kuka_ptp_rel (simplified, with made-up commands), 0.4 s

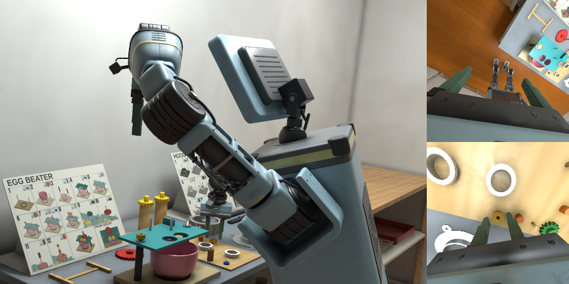R joints 113 84 -116 94 88 -67 -90, 389 -557 861, 0 0 -100, 98 18 0, 36. L joints 152 31 -90 87 -52 113 -116, 406 161 1332, 0 0 -100, 0 -100 0, 110. Torso joints 462. Base. Camera -104 1510 1544, 24 -96 -16, -96 -26 9

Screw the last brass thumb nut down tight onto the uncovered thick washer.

R: PTP_REL {A1 -1.69, A2 -0.95, A3 -0.53, A4 -1.03, A5 0.12, A6 2.23, A7 -0.04}
